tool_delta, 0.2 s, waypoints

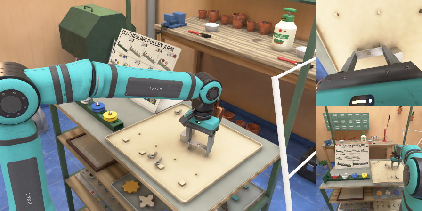R 154 629 834, 0 100 0, -79 0 61, 72. Camera 667, 1 49 87, 100 -2 0

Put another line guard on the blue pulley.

R503515495500500501488
